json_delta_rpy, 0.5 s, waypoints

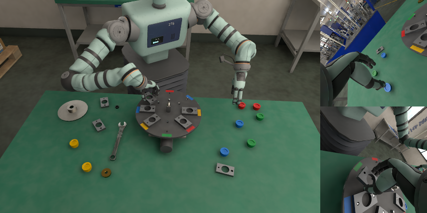R 346 -199 127, 0 -1 -100, -20 98 -1, 35, tips 13 15 104, 17 62 105, 3 62 105. L 559 101 174, 0 0 -100, -85 52 0, 51, tips 13 -7 105, 18 -71 105, 3 -71 105. Base. Camera 1055 -495 822, -64 32 -70, 45 89 -1

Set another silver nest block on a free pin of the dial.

{"right": {"position": {"x": -7.5, "y": 31.8, "z": -12.3}, "rotation": {"roll": 0.7, "pitch": 0.1, "yaw": 2.3}, "grip": 0.25, "thumb": {"thumb_x": 0.0, "thumb_y": 20.0, "thumb_z": -5.0}, "index": {"index_x": 0.4, "index_y": -13.9, "index_z": -3.2}, "middle": {"middle_x": 0.3, "middle_y": -7.5, "middle_z": -1.9}}, "left": {"position": {"x": -0.3, "y": 0.3, "z": 0.1}, "grip": 0.64, "thumb": {"thumb_x": 0.1, "thumb_y": -0.1, "thumb_z": 0.0}, "index": {"index_x": 0.0, "index_y": 0.1, "index_z": 0.0}, "middle": {"middle_x": 0.1, "middle_y": 0.3, "middle_z": 0.0}}}
